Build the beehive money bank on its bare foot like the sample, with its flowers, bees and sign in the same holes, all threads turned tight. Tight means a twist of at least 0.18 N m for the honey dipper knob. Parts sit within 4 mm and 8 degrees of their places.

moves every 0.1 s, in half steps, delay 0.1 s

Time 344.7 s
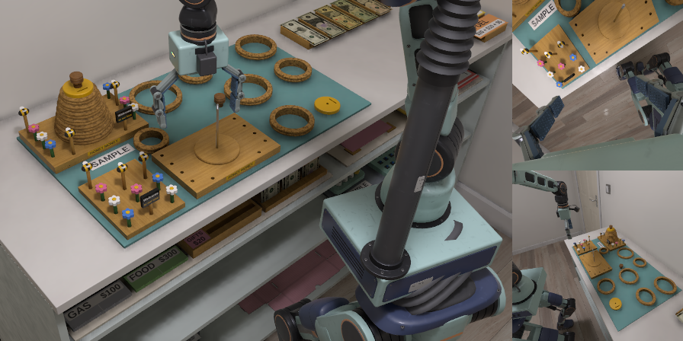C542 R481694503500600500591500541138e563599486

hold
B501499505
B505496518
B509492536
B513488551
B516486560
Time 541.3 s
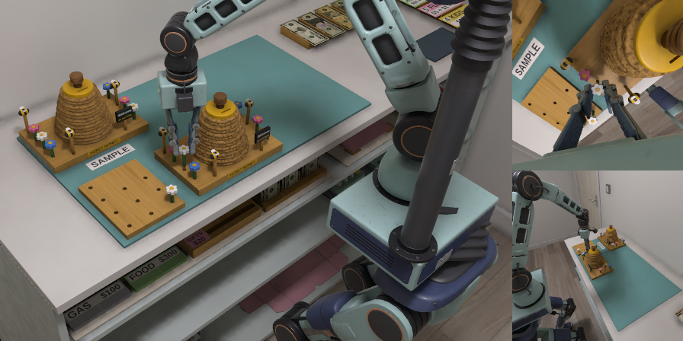C542 R470732526500600501598500522022e540611509

R500506496
R500510500
R500512500
R500510500
R500510500
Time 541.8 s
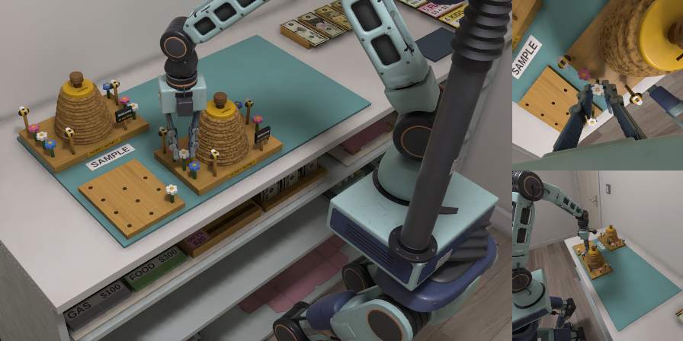C542 R470734525500600500598500522022e539612509

R500510500
R500508500
R500508500
hold
hold
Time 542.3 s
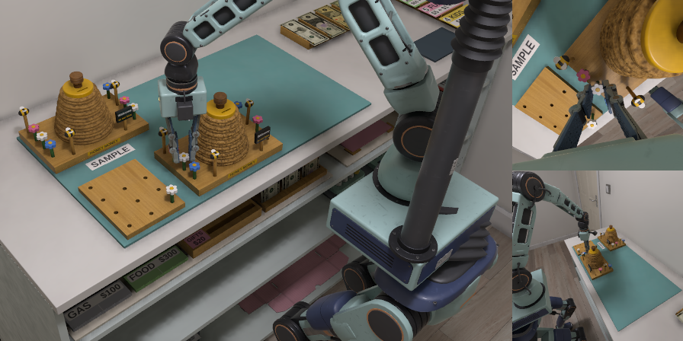C542 R470737525500600500598500522022e538613509

hold
R500500500500500500512
hold
hold
hold
R500488500
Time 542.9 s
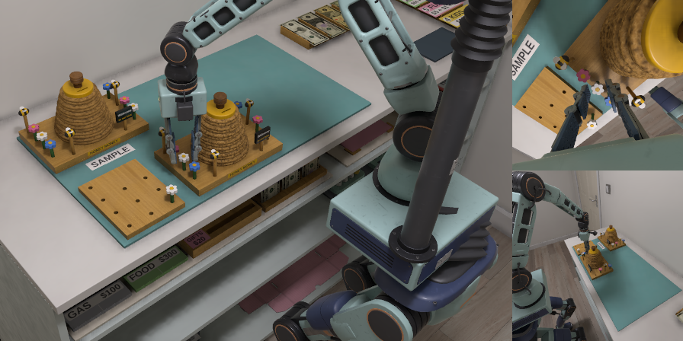C542 R470737525500600500598500522034e538613509

R500470500
R497460482
R490466450
R485480422
R481498408
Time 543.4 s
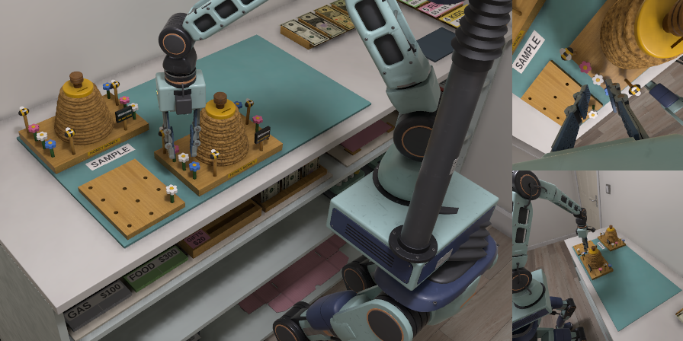C542 R469729518500600500598500522034e541610505

R483508414
R486508436497498499500
R492504464
R496502486
R501502497
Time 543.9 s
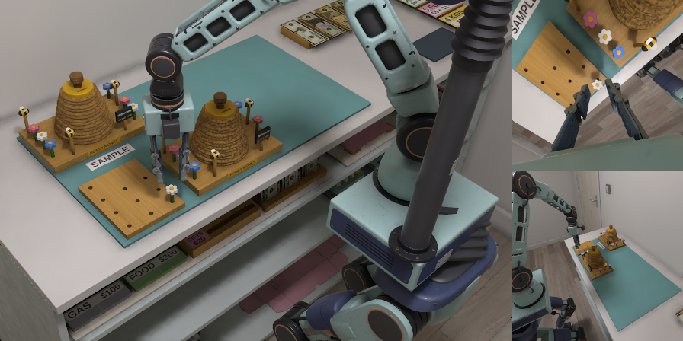C542 R465730501500600500597500522034e538611500

hold
R500500500
R500508500
R500526500
R500538500
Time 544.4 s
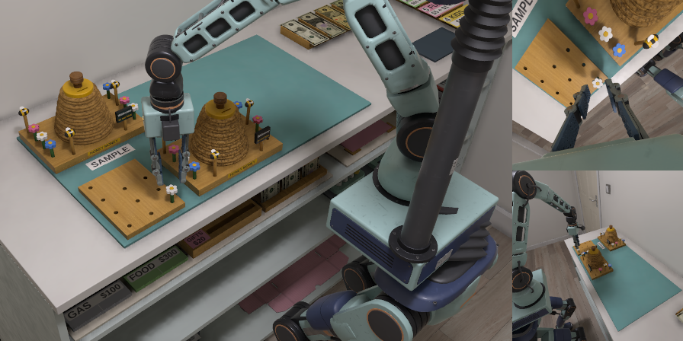C542 R466732501500600499597500522034e537612500

R500538500
R500526500
hold
R500502500
hold
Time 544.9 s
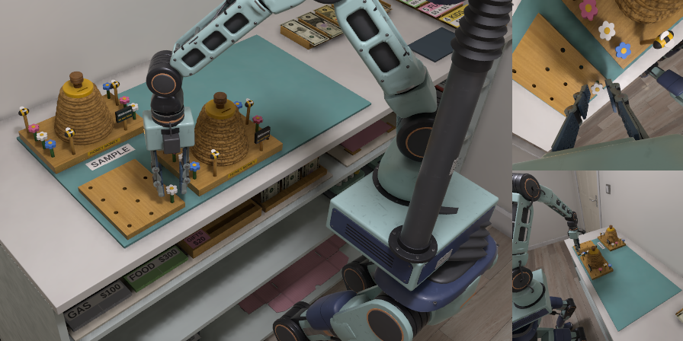C542 R466739501500600499597500522034e534614500

R500500500501500502478
hold
hold
hold
hold
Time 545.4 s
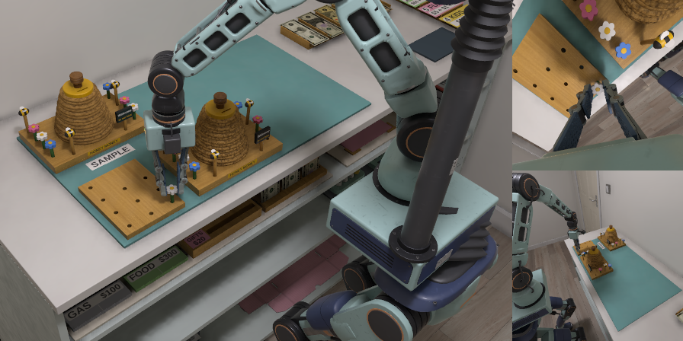C542 R466739501499600500597501522023e534613500

hold
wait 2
R500482500
R503462501
R513444505
R529438512
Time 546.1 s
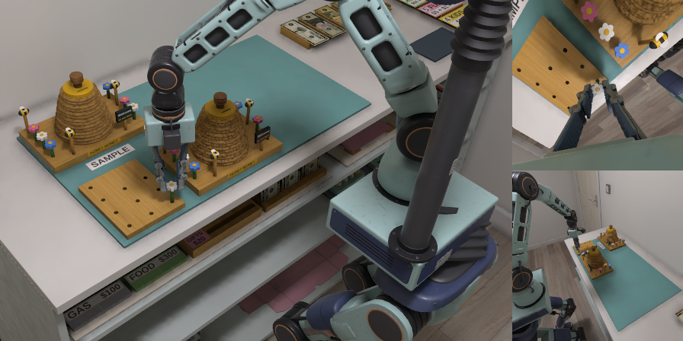C542 R466733501499600500597501522022e539610500

R558450525
R585470536
R598480541499502498500
R602480542
R600480542
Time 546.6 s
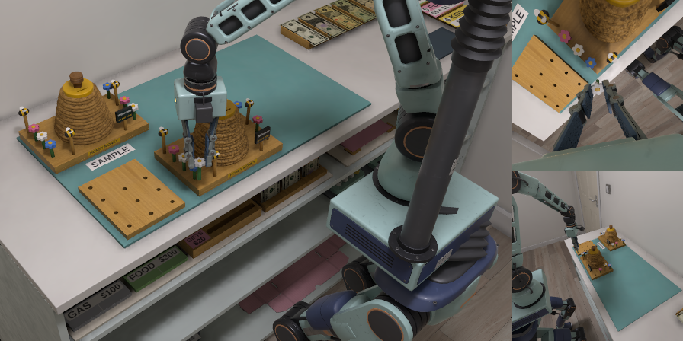C542 R486723510499600500598501522022e559600499

R598482543
R592480553
R583480563
R570480579
R553480590
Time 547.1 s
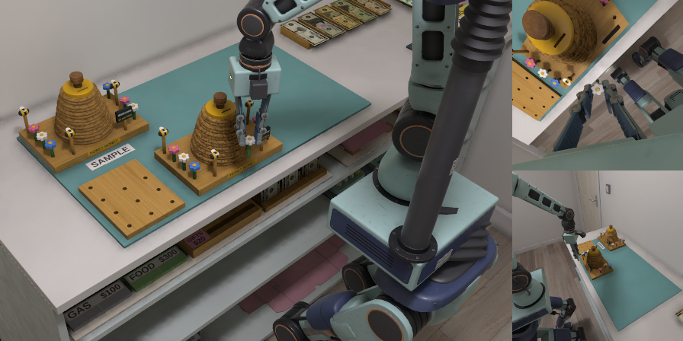C542 R511717524499600499598501522022e577596497

R534480603
R519484607
R511496608
R506516597
R504552566
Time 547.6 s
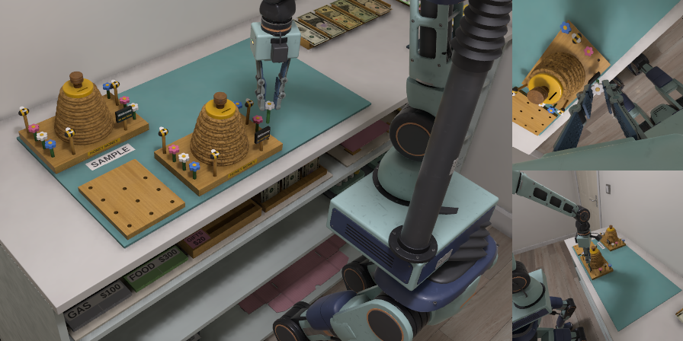C542 R518714552500600499598500522022e572597505

R502584532
R499578507
R500558500
R499528498503500501500
hold
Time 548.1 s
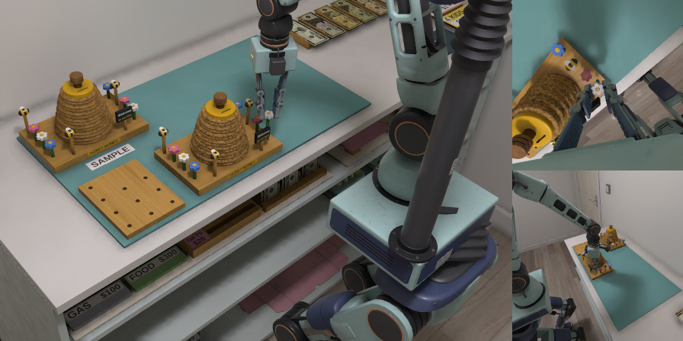C542 R518731558500600499598500522022e563601513

hold
hold
hold
R501502497
R501504493
R502504490
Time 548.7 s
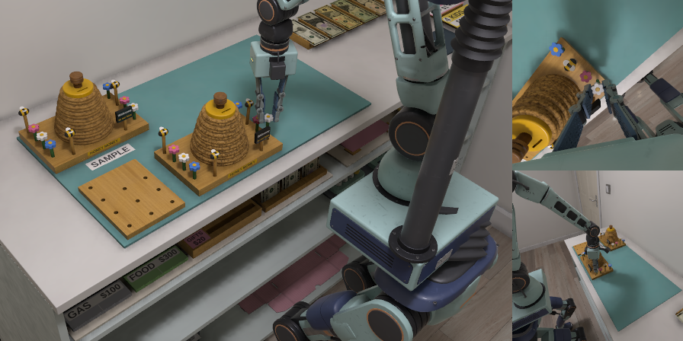C542 R518732558500600500598500522022e563601512

R502504490
R501506493
R501508497
R499510498
R500510500
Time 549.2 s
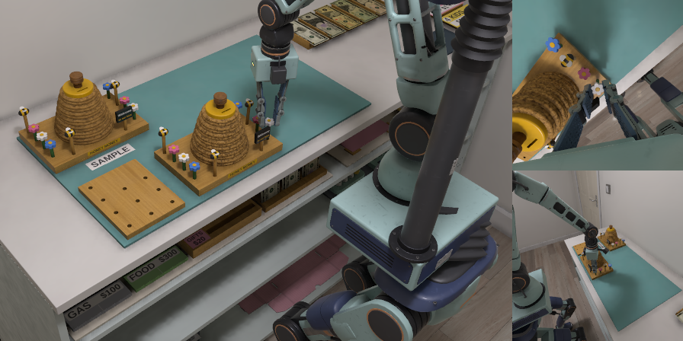C542 R519733556500600500598500522022e562601512

R500510500
R500510500
R500510500
R500510500
hold
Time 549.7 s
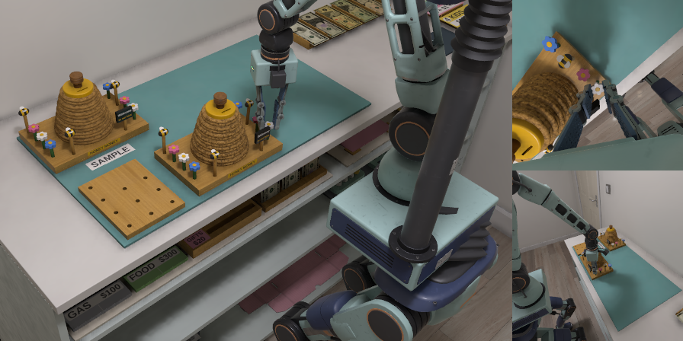C542 R519736556500600500598500522022e561602514

hold
R500500500
hold
R500500500500500500512
hold
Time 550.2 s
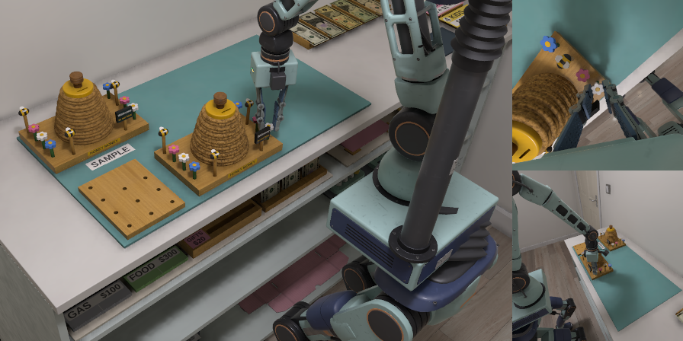C542 R519737556500600500598500522024e561602514

hold
hold
R500498500
R500482500
R502464499500500500535
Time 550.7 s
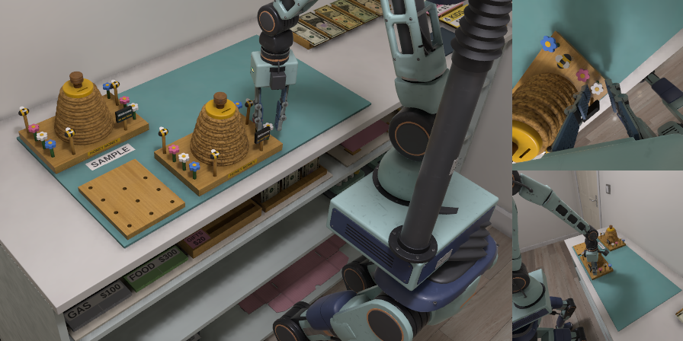C542 R519735556500600500598500522034e562602513

R509442501
R517422499
R527414497
R532412498
R532414499
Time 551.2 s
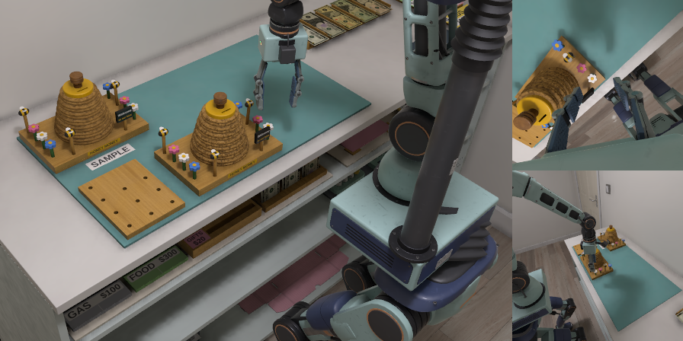C542 R524715556499600500598501522069e575597503

R532412499
R532418499
R528424499
R522440500
R515458500
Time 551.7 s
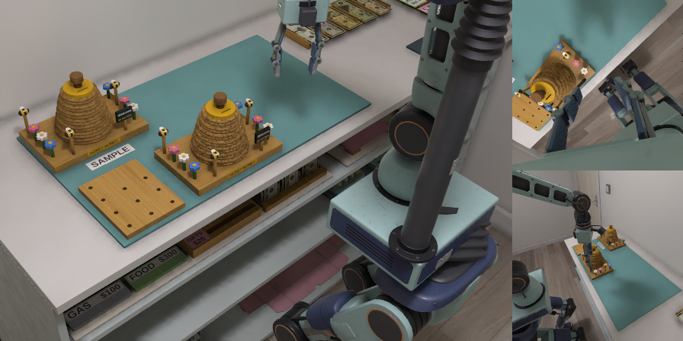C542 R532693555499600501598501522069e588595493

R507482501
R503496501
R500500500
hold
hold
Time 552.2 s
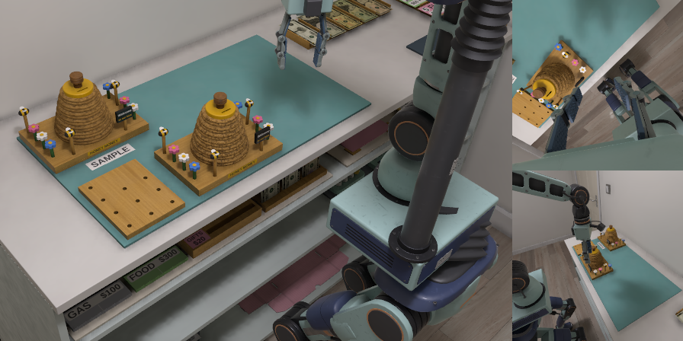C542 R533691555500600500598500522069e589595493

hold
hold
hold
hold
hold
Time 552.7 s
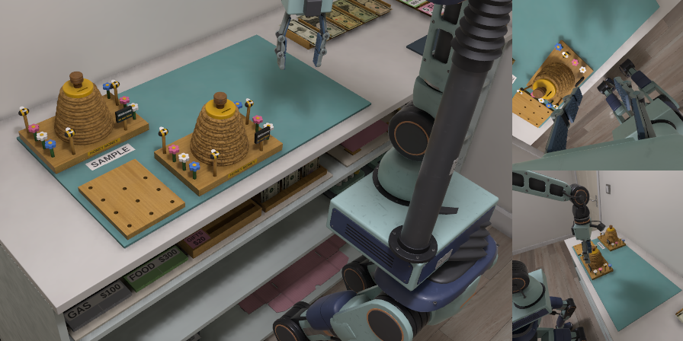C542 R533691555500600500598500522069e589595493

done
